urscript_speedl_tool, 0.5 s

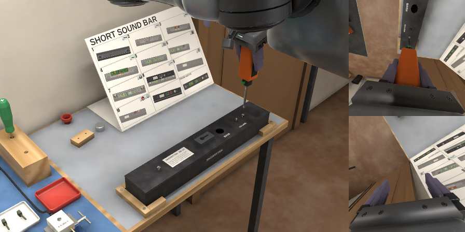R 158 599 1388, 0 100 0, -93 0 -38, 94. L 214 588 1079, 23 95 20, -66 0 75, 46. Base. Camera 835, 0 58 81, 100 0 0

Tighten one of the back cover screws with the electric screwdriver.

speedl(in_tool([0.000, 0.000, 0.000, 0.00, 0.00, 0.00]), a=5) # right
rq_move(0) # right
speedl(in_tool([0.005, 0.003, 0.026, 0.00, 0.00, 0.00]), a=5) # left
rq_move(157) # left
set_base([0.000, 0.000, 0.000])
